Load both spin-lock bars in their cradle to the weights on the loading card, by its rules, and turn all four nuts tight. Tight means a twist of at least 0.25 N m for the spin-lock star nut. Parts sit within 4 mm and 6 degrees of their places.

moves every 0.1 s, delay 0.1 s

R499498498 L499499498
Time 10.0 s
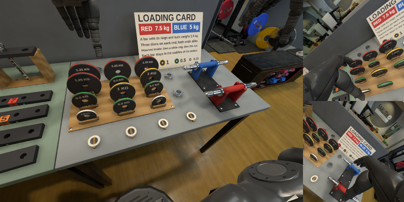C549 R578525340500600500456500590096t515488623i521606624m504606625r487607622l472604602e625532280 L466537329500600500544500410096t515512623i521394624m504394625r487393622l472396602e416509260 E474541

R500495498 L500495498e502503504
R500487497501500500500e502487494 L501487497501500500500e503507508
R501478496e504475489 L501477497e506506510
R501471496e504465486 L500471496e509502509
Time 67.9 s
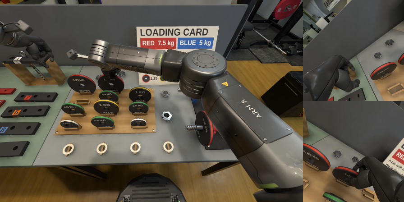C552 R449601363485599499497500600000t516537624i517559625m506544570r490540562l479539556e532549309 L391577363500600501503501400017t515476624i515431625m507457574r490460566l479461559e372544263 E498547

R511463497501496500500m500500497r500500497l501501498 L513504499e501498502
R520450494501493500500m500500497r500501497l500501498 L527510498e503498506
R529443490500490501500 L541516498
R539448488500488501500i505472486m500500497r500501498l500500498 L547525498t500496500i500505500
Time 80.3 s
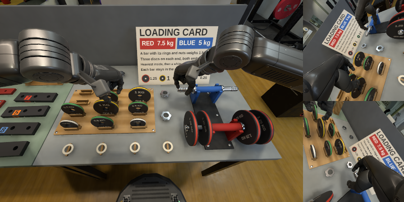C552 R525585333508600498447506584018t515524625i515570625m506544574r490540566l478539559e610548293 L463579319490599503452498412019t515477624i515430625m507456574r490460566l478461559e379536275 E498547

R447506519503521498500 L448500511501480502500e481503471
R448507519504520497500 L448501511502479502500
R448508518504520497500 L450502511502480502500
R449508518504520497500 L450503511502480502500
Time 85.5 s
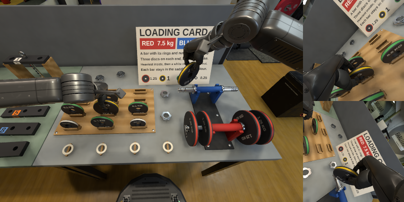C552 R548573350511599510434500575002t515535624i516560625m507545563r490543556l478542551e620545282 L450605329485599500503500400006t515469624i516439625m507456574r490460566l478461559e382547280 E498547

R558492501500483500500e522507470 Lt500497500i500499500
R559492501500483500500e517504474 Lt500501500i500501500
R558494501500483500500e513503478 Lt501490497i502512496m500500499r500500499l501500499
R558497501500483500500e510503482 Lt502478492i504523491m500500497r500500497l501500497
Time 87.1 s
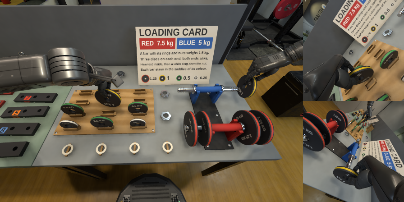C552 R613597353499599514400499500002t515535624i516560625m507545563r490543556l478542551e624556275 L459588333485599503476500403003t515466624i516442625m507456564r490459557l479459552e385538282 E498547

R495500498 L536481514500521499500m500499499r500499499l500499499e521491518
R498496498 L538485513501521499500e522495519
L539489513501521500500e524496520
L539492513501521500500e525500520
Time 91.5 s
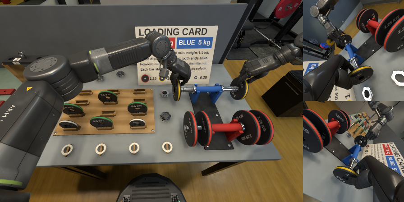C552 R605599353499599515400499497002t515535624i516560625m507545563r490543556l478542551e624556274 L532598350499599515400499498003t515466624i516442625m507455562r490458556l478458551e439553308 E498547

hold
hold
hold
R493495497 L503496498
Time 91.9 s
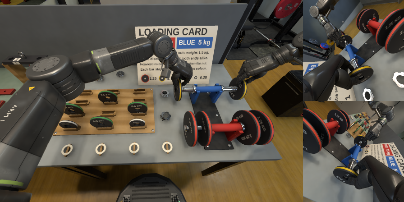C552 R605599353499599515400499497002t515535624i516560625m507545563r490543556l478542551e624556274 L532598350499599515400499498003t515466624i516442625m507455562r490458556l478458551e439553308 E498547

R487495497 L509496498e513497500
R481495497 L516495497e519496500
R478495498500500500500 L520495498501501500500e524497500
R476495497 L522495498e526499499
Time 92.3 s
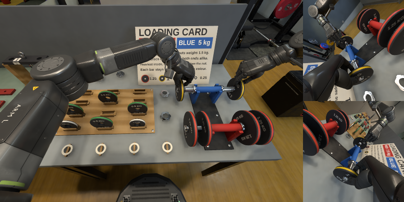C552 R600599353499599515400499497002t515535624i516560625m507545563r490543556l478542551e625557273 L537599350499599515400499498003t515466624i516442625m507455562r490458556l478458551e445553308 E498547

R476494498 L521495498501500500500e527499499
R477494497 L520494498e525498498
R479498497t502523491i504477490 L518499498t502478492i504522491r500499500e523499497
R484498497t500508498i501492498 L513499498t500492498i501508498r500499500
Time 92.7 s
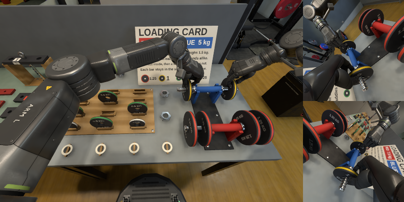C552 R590599352499599515400499497002t516535624i518560625m507545563r490543556l478542551e624557273 L546599350499599515400499499003t515466624i516441625m507455562r490458556l478458551e454552308 E498547

R490497498t500499500i499501500 L507497498t500501500i500499500r500501500
Rt500499500 Lr500501500
Rt501500499i499503500 L500498499t501501499i500498499
Rt500500499i499503500 Li499497500
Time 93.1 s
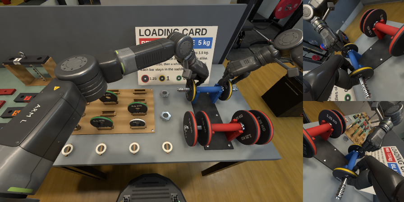C552 R588599353499599515400499497007t515532625i517561625m507545563r490543556l478542551e624557275 L549598351499599516400499499007t515469624i516440625m507455562r490458556l478458551e456552308 E498547

Rt500495499i499506500m500500502r500499501l500499501 Lt500504500i499494500m500500502r500500501l500501501
R499499499t500491500i499507500m500501504r500499502 Lt500508500i499492500r500502503
Ri499505500m500499505r500498506l500499504 Lt500506500m500502507r500501506l500501504
Rt499496500m499500506r500499504l501498506 Lt500503500m499502508l500501503
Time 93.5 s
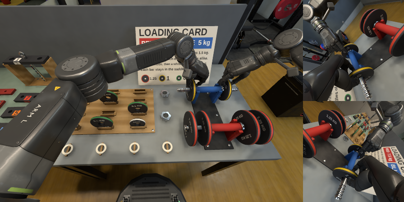C552 R588599353499599515400499497016t515526624i516568625m507546566r490542557l478541552e624558275 L549599351499599515400499499016t515475624i515433625m507455564r490459558l478459552e457552308 E498547

R500499499m500499504r500498506 Lr500500503l501501506
Rt500501500m500500502r500499505l500500503 Lm500499504r500500502l500500503
Rm500500502l500500502 Lm500500502r500500502l500500503
Rm500500502r500500502 Lm500500502r500500502l500500502
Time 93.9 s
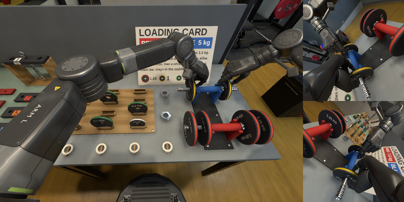C552 R588599353499599515400499497018t515524624i515569626m507544571r490540564l478540558e624558275 L549599351499599515400499499018t515476624i515431625m506457572r490460563l478460557e457552308 E498547

Rr500500501 Lm500500502r500500502l501501502
Rm500500502l501500501 Lr500500502
L499495499
L499489499
R499495499m500499501 L496480498t500506500i500493500
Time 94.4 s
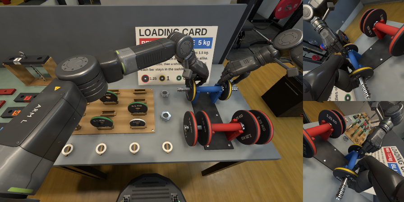C552 R588599353499599515400499497017t515524625i515569626m507544573r490540566l479540559e624558275 L549598351499599515400499499018t515476624i515431625m507457574r490460566l479461559e457551308 E498547

R499489499 L489472497t500512500i500488500
R495479498500500499500t500495500i500505500 L477469496498500500500t500516500i500484500
R487470498499500499500t500489500i500511500 L463473495497500500500t500518500i500483500
R474468496497500499500t500484500i500515500 L451482494495500500500t500518500i500483500e456493501
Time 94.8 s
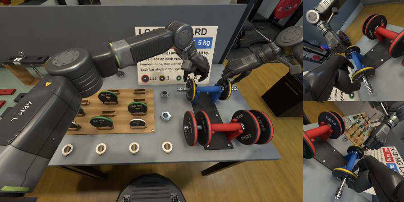C552 R587594353499599515400500497021t515522625i515572626m507543574r490540566l479540559e624556276 L543588350499599514400499499038t515489624i515416625m506457574r490460566l479461559e449547309 E498547

R461474494496500498500t500482500i500517500 L443490493495500500500t501515500i501486500e450497499
R450484492495500497500t500482500i500517500 L442496493495500500500t500514499i500489499e450502496
R444492492494501497500t500484500i500514500 L442500492495500500500i500492498e450507493
R440498491494501498500t500485498i500513498e484497521 L441502492495500500500t500505499e451508490
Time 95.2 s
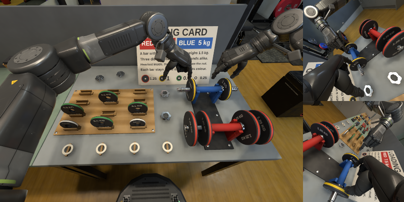C552 R572585350502600509400503497053t515500625i515594626m507543574r490540566l479540559e620553281 L522585348499600508400499499068t515510624i515398625m506457574r490460566l479461559e429547308 E498547

R440501491494500498500i500509498e481497522 L441503492494500500500e453508487
R440502490494500498500e478498523 L441504492494500500500e455508485
R439505490494500498500e475500525 L441505492495500500500e457508483
R439506490494501498500t500499500 L441505493495500500500e458508480
